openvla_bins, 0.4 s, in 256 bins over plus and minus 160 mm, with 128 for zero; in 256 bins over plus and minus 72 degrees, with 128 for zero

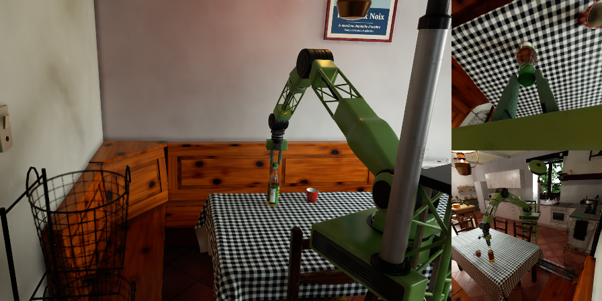R 272 77 1964, -3 96 28, 100 2 6, 30. Base. Camera 1594, 3 -96 -28

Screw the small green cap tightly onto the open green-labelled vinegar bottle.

128 122 126 128 128 128 60 128 128 128
